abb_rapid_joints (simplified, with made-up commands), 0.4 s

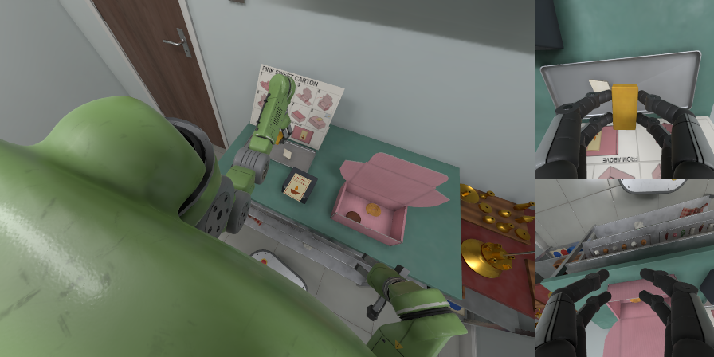R joints -2 -68 54 131 140 117 53, 304 -190 947, 37 0 -93, 0 100 0, 43, tips 19 -29 147, 18 30 147, -18 29 147, -18 -29 147. L joints 20 19 40 50 126 140 22, 571 379 910, 1 0 -100, -10 99 0, 30, tips 19 23 146, 18 -23 146, -18 -23 146, -18 23 146. Torso joints 721. Base. Camera 84 44 1551, 38 31 -87, 64 -77 0
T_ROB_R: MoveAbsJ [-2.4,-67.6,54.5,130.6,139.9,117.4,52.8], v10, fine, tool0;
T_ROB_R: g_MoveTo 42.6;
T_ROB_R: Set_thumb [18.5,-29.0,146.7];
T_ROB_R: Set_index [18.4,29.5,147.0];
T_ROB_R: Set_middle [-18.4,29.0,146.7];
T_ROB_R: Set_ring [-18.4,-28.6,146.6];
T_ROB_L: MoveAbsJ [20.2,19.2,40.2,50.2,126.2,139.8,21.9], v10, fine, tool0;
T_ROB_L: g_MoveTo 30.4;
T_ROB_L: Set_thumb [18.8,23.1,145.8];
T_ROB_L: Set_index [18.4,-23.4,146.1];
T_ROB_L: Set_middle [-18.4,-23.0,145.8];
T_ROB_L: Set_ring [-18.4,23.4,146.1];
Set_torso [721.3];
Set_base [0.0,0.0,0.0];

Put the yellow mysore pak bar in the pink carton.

T_ROB_R: MoveAbsJ [-2.4,-67.0,53.7,130.7,140.0,117.2,52.9], v10, fine, tool0;
T_ROB_R: g_MoveTo 42.4;
T_ROB_R: Set_index [18.4,29.2,146.9];
T_ROB_R: Set_middle [-18.4,29.7,146.5];
T_ROB_R: Set_ring [-18.4,-28.7,146.6];
T_ROB_L: MoveAbsJ [10.6,3.3,53.4,57.6,116.6,151.7,23.0], v300, fine, tool0;
T_ROB_L: g_MoveTo 15.5;
T_ROB_L: Set_thumb [18.8,16.2,143.5];
T_ROB_L: Set_index [18.4,-12.4,142.7];
T_ROB_L: Set_middle [-18.4,-13.1,142.9];
T_ROB_L: Set_ring [-18.4,12.1,142.6];
Set_torso [723.5];
Set_base [0.0,0.1,0.0];
